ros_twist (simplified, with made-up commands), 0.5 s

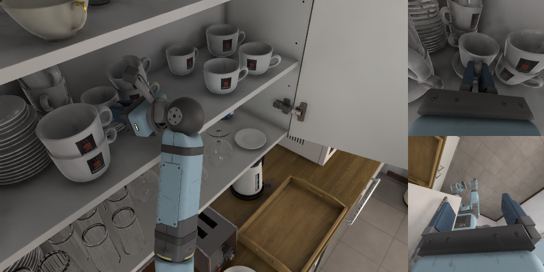R 591 -286 129, 0 0 -100, 0 -100 0, 94. L 469 777 347, 47 86 -21, 88 -48 0, 13. Camera -68 591 714, 77 1 -64, -2 -100 -4

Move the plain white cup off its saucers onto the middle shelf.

right_twist: {linear: {x: 0.000, y: 0.000, z: 0.000}, angular: {x: 0.00, y: 0.00, z: 0.00}}
right_gripper: {position: 0.094}
left_twist: {linear: {x: -0.010, y: -0.012, z: 0.008}, angular: {x: 0.00, y: 0.00, z: 0.00}}
left_gripper: {position: 0.000}
